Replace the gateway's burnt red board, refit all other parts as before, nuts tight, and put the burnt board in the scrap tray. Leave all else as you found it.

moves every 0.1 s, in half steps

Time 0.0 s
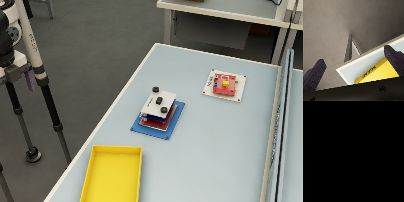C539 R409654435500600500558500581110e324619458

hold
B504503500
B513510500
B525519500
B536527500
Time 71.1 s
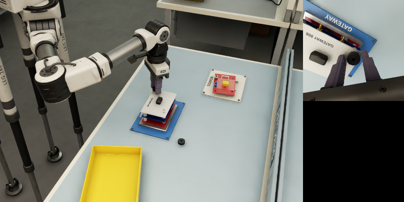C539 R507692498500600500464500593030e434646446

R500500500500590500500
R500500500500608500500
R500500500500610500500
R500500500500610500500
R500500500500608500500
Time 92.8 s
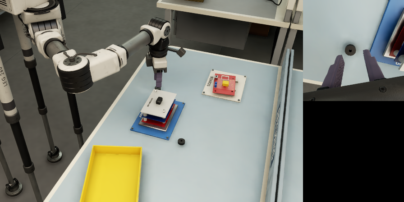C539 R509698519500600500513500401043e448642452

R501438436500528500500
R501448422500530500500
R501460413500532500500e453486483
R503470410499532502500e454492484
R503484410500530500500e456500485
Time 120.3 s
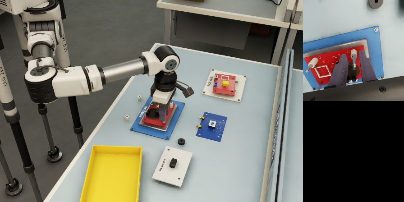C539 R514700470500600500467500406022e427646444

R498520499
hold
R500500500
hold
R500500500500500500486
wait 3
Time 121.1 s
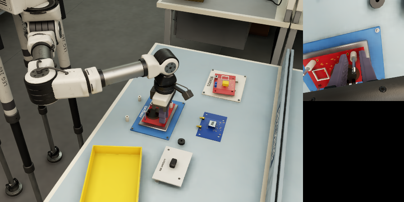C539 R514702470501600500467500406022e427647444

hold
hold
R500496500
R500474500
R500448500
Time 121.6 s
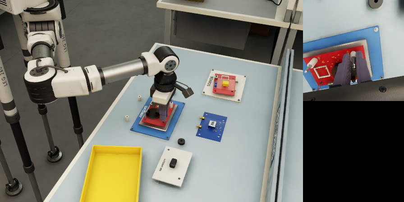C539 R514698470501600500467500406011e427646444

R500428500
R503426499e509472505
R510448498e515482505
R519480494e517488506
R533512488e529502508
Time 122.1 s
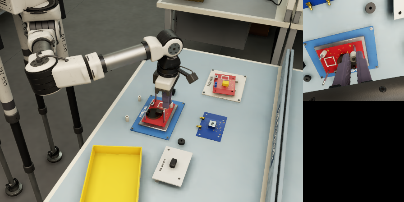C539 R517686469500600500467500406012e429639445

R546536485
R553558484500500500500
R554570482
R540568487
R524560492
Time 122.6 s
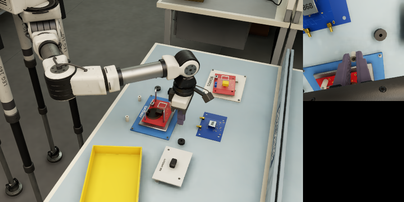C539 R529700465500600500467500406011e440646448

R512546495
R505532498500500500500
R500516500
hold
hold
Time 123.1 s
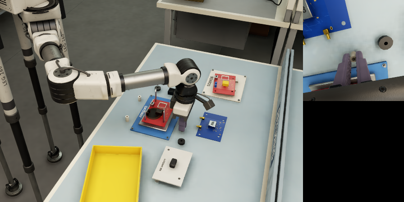C539 R530707464500600500467500406011e441649448

R500502500500500500511
hold
hold
hold
hold
hold
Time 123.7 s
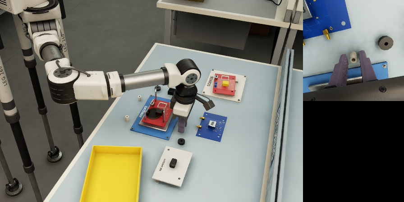C539 R530707464500600500467500406022e441650448

R500490500
R500478500
R497464510
R491454522
R485452544
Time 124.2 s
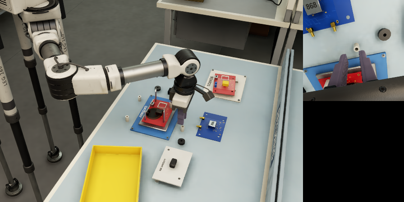C539 R529699468500600500467500406022e441646448

R477454567
R473464580
R472474582
R476490571e504500502
R481510551
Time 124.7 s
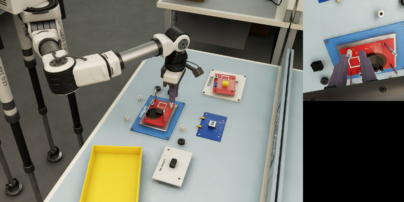C539 R523692486500600499467500406022e441642448

R489528530
R496540512
R500542504
R500534500
R500520500
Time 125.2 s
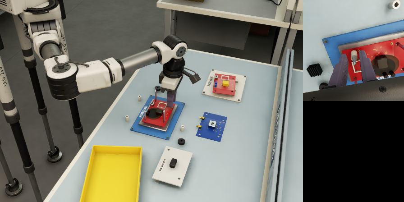C539 R521701490500600500467500406022e441646448

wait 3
R501500498500500500486
hold
R500500500
hold
hold
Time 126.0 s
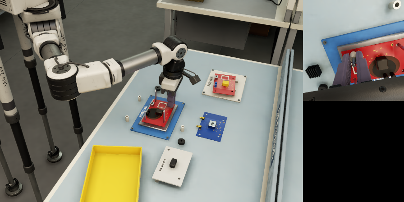C539 R521702490500600500467500406012e441647448

hold
R500490500
R500474500
R500458500
R500446500
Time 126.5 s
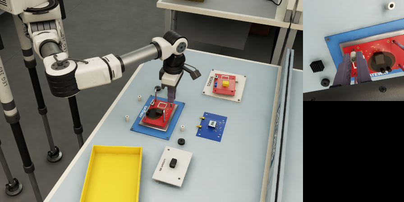C539 R521695490500600500467500406011e441644448

R508452497
R521470493
R543502486
R562536480
R563560478
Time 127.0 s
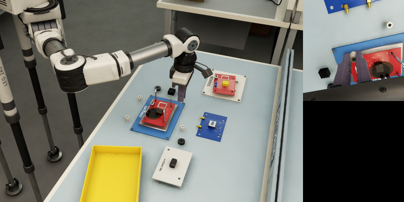C539 R532695487500600500467500406011e447642451

R552570481
R532562489
R513546496
R503526499
R500510500
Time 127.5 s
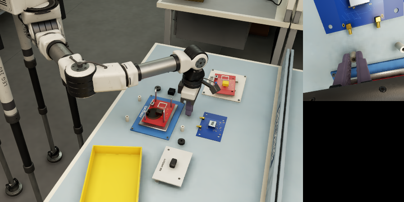C539 R538707484500600500467500406011e452649454

hold
hold
R500502500500500500511
hold
hold
hold
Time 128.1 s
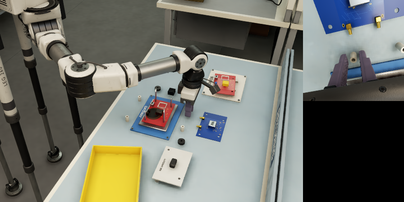C539 R538707484500600500467500406022e452649454

hold
hold
R500490500
R500476500
R492462498500500500511
R477452497e479482489
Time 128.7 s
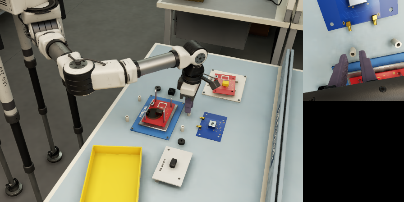C539 R536701484500600500467500406024e452646453

R454452493e459482479
R430460487e441488470
R415476486500500500500e421492465
R411494486
R423516488
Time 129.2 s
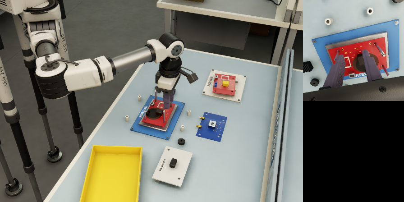C539 R516695481501600500467500406033e435643446

R447530493
R471542496
R487544498
R498532499
R500516500
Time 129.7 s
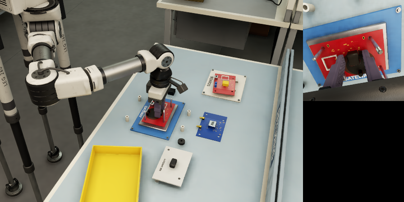C539 R511704480500600500467500406033e427648444

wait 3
R501500498500500500479
hold
R500500500
hold
hold
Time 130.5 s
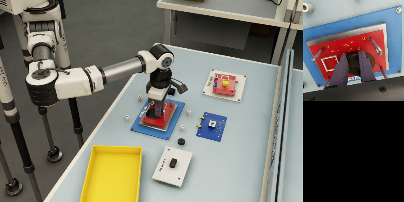C539 R511704480500600500467500406020e427648444

hold
R500490500
R500472500500500500504
R500458500
R500450500
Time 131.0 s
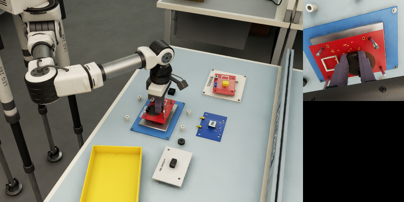C539 R511699480500600500467500406020e427646444

R500446500
R500446500
R496452491
R485464472
R474480444500498500500
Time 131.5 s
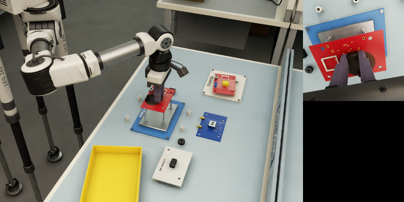C539 R509686478500600500467500406020e426639444

R464494421e445512488
R457504404500496500500
R454510401500496500500
R452514400500496500500
R452516400500496500500
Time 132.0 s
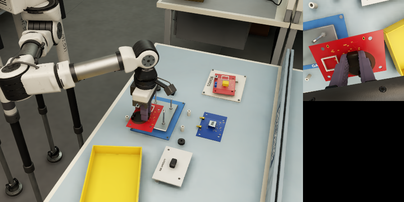C539 R499687456501600500470500405020e409642441

R453518398499496502500
R455520399499496502500
R454522401500496500500
R454522401500496500500
R455522403498496499500
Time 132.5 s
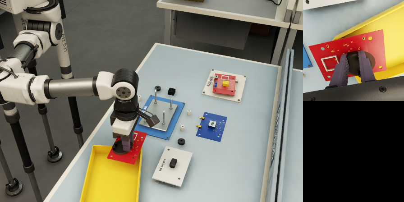C539 R485692426500600501474501403020e397645442

R457522407498496499500
R462520420
R472514441500498500500e493510501
R482508464e497510496
hold
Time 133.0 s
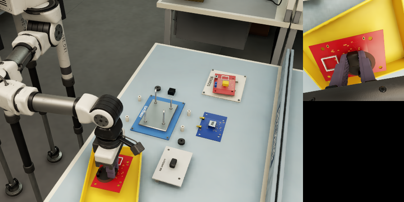C539 R477697407501600501477501403020e393648442

R499500497
R500502500
hold
R500502500
R502506501
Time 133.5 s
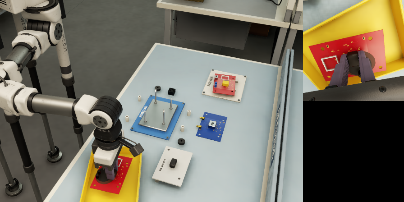C539 R476697407500600500477500403020e393648442

R502518501
R500536500
R500542500
R500536500
R500526500
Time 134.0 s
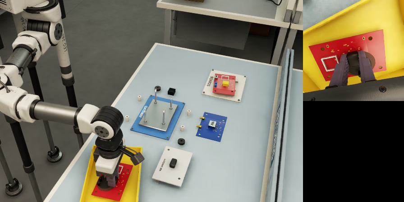C539 R477706407500600500477500403020e393652442

R500518500
R500512500
hold
hold
R500504500500498500514
hold
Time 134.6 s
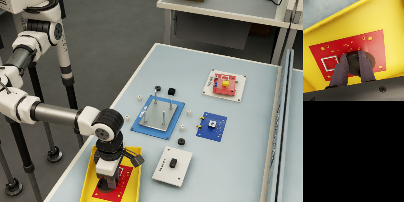C539 R477708407500600500477500403020e393653442

hold
hold
R500498500
R500484500
R501470503
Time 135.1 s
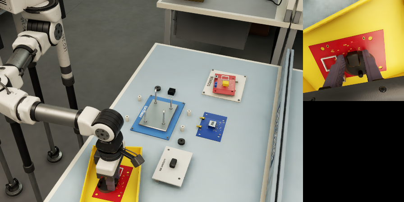C539 R477708407500600500477500403034e393653442

R512466517
R529472535
R551478555
R562482572
R570486583
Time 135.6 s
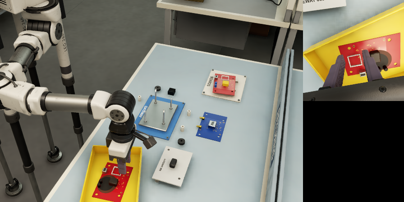C539 R486700418500600499477500403034e399649441

R573490586
R573494586e565502499
R572496584
R572496584
R573494586
